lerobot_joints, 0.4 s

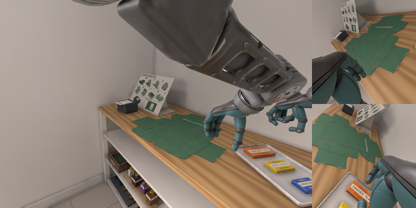R joints -49 12 -24 122 -35 -43 42, 208 -130 957, -1 1 -100, 100 -1 -1, 22, tips 16 21 107, 17 73 107, 6 43 74, -10 40 66. L joints -4 48 -74 122 -32 -71 90, 213 129 958, 1 0 -100, -100 0 -1, 62, tips 15 -8 125, 21 -85 126, 4 -85 125, -12 -86 122. Torso joints 721. Base. Camera -97 471 1185, 89 -34 -29, -35 -94 3
{"right_j1.pos": -48.7, "right_j2.pos": 12.1, "right_j3.pos": -24.2, "right_j4.pos": 122.0, "right_j5.pos": -35.4, "right_j6.pos": -42.7, "right_j7.pos": 42.3, "right_grip.pos": 22, "right_thumb_x.pos": 16.2, "right_thumb_y.pos": 21.4, "right_thumb_z.pos": 106.6, "right_index_x.pos": 16.7, "right_index_y.pos": 72.5, "right_index_z.pos": 107.5, "right_middle_x.pos": 6.0, "right_middle_y.pos": 43.3, "right_middle_z.pos": 74.3, "right_ring_x.pos": -10.2, "right_ring_y.pos": 40.4, "right_ring_z.pos": 66.5, "left_j1.pos": -4.1, "left_j2.pos": 47.5, "left_j3.pos": -74.5, "left_j4.pos": 121.9, "left_j5.pos": -31.8, "left_j6.pos": -70.5, "left_j7.pos": 89.7, "left_grip.pos": 65, "left_thumb_x.pos": 15.2, "left_thumb_y.pos": -8.1, "left_thumb_z.pos": 124.6, "left_index_x.pos": 20.9, "left_index_y.pos": -85.1, "left_index_z.pos": 125.7, "left_middle_x.pos": 4.2, "left_middle_y.pos": -85.4, "left_middle_z.pos": 125.4, "left_ring_x.pos": -12.4, "left_ring_y.pos": -86.1, "left_ring_z.pos": 121.6, "t1.pos": 721.1, "forward.pos": 0.0, "left.pos": 0.0, "turn_left.pos": 0.0}

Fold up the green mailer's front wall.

{"right_j1.pos": -48.7, "right_j2.pos": 12.0, "right_j3.pos": -24.3, "right_j4.pos": 122.0, "right_j5.pos": -35.4, "right_j6.pos": -42.8, "right_j7.pos": 42.2, "right_grip.pos": 23, "right_thumb_x.pos": 16.3, "right_thumb_y.pos": 21.3, "right_thumb_z.pos": 106.7, "right_index_x.pos": 16.5, "right_index_y.pos": 71.8, "right_index_z.pos": 107.7, "right_middle_x.pos": 6.0, "right_middle_y.pos": 43.4, "right_middle_z.pos": 75.0, "right_ring_x.pos": -10.2, "right_ring_y.pos": 40.5, "right_ring_z.pos": 66.5, "left_j1.pos": -4.1, "left_j2.pos": 47.7, "left_j3.pos": -74.5, "left_j4.pos": 122.0, "left_j5.pos": -31.6, "left_j6.pos": -70.5, "left_j7.pos": 89.7, "left_grip.pos": 64, "left_thumb_x.pos": 15.3, "left_thumb_y.pos": -7.8, "left_thumb_z.pos": 124.6, "left_index_x.pos": 20.9, "left_index_y.pos": -85.0, "left_index_z.pos": 125.7, "left_middle_x.pos": 4.1, "left_middle_y.pos": -85.2, "left_middle_z.pos": 125.3, "left_ring_x.pos": -12.4, "left_ring_y.pos": -85.9, "left_ring_z.pos": 121.6, "t1.pos": 721.1, "forward.pos": 109.2, "left.pos": 35.8, "turn_left.pos": -10.0}
